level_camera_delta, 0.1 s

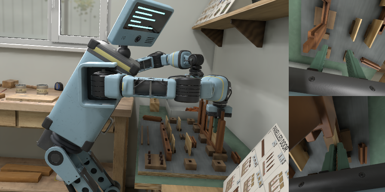R 370 376 1225, 0 100 0, 100 0 0, 5. L 308 270 1576, 0 100 0, -100 0 0, 40. Base. Camera 504, 1 18 98, 100 -6 0

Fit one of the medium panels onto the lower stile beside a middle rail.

R500507500500500500495 L500500500 B500500500
